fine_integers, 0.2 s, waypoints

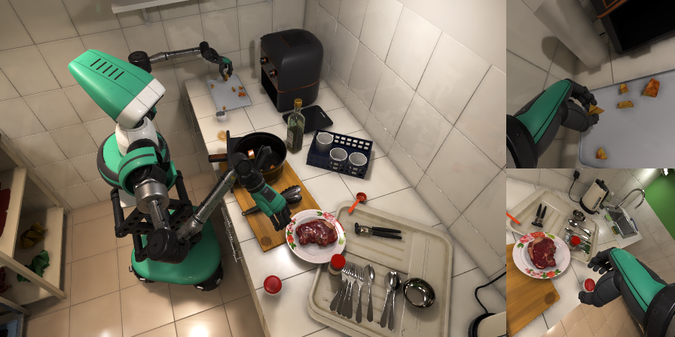R 391 -532 263, -1 0 -100, 55 -84 0, 54, tips 15 12 124, 21 81 126, 4 81 126, -12 82 122, -27 84 109. L 558 517 72, -1 0 -100, -94 -35 1, 12, tips 15 -32 124, 24 -63 125, 6 -56 126, -10 -40 65, -21 -39 59. Base. Camera 171 -998 1123, 20 60 -77, 93 -36 -4
39084,-53205,26269,-30077,-8973,90,5417,1529,1214,12435,2079,8129,12569,397,8134,12563,-1249,8170,12196,-2735,8417,10912,55815,51730,7195,25770,-17855,-100,1217,1495,-3200,12418,2376,-6264,12546,626,-5570,12577,-969,-4017,6546,-2134,-3888,5922,0,0,0

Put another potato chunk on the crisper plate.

39103,-53208,26253,-30074,-8973,96,5420,1534,1222,12437,2079,8123,12571,399,8137,12559,-1248,8185,12198,-2727,8422,10909,55808,51741,8815,25753,-17853,-147,0,1597,-4144,12177,2262,-5773,12450,625,-5209,12386,-969,-4015,6299,-2084,-3888,5678,1,7,0
